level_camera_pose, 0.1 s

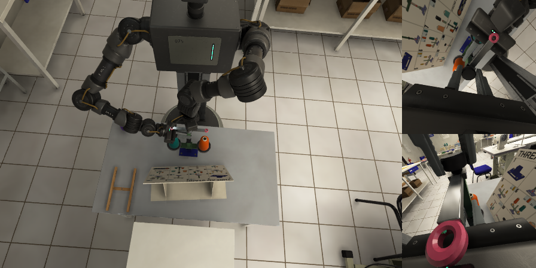R -7 1156 493, 96 28 -5, -6 0 -100, 15. L -8 1065 493, 0 100 0, -32 0 95, 31. Base. Camera 1388, 4 92 40, 100 -5 0
R498789373596528495494500400015 L498766373500600500468500595031 B500500500

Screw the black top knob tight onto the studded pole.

R498789373596528494494500400000 L498766373500600500475500597023
